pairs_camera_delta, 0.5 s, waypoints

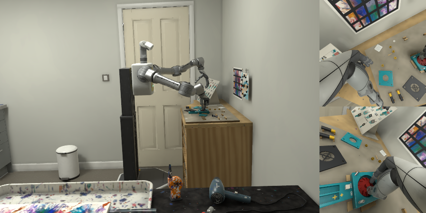R 412 18 2526, 5 98 18, 65 -16 74, 5, tips 16 34 134, 18 62 135, 7 49 68, -11 47 60. L 418 -222 2739, -40 91 5, -90 -39 -18, 104, tips 9 10 133, 25 -112 135, 7 -113 135, -11 -113 131. Base. Camera 1437, -4 -98 -18

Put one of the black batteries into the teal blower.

R: position x=+0 y=-9 z=+0 grip=+2 thumb thumb_x=+0 thumb_y=+0 thumb_z=+1 index index_x=-1 index_y=+5 index_z=+0 middle middle_x=+0 middle_y=-1 middle_z=+6 ring ring_x=+0 ring_y=-2 ring_z=+10 | L: position x=+0 y=+0 z=+0 | base forward=+0 left=+0 turn_left=+0.0
